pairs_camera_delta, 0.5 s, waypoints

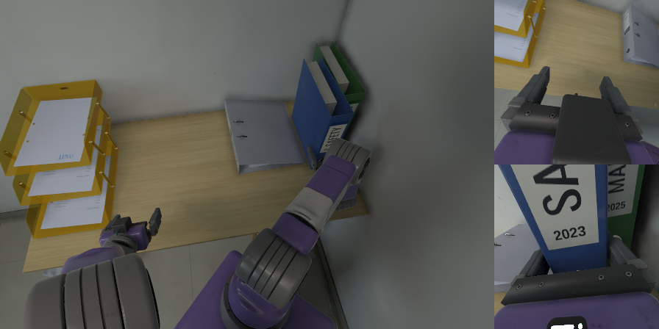R 289 -66 1050, -19 -83 52, 98 -16 10, 90. L -288 141 716, -10 -31 95, 99 -16 5, 94. Camera 952, 0 -53 -85

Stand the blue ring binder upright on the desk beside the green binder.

R: position x=+12 y=+50 z=-31 rotation rx=+0.2 ry=+0.0 rz=+0.0 | L: position x=+0 y=+0 z=+0
